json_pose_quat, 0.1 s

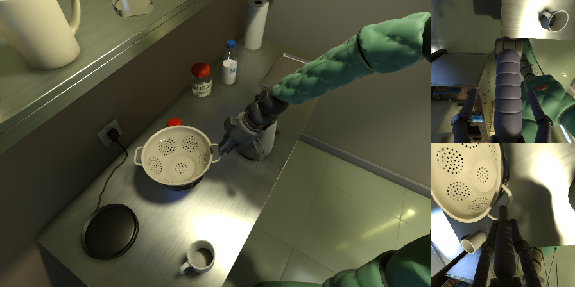R 459 -506 184, 49 6 -87, -35 -90 -26, 24. L 568 36 395, 0 0 -100, 0 -100 0, 102. Camera 476 -74 822, 2 -58 -82, -100 -4 1
{"right": {"position": [0.459, -0.506, 0.184], "rotation": [0.083, -0.944, 0.209, -0.242], "gripper": 0.024}, "left": {"position": [0.568, 0.036, 0.395], "rotation": [0.001, -1.000, 0.000, 0.001], "gripper": 0.102}}

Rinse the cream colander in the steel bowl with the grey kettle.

{"right": {"position": [0.459, -0.506, 0.193], "rotation": [0.068, -0.946, 0.200, -0.246], "gripper": 0.050}, "left": {"position": [0.568, 0.036, 0.394], "rotation": [0.000, -1.000, 0.000, 0.000]}}
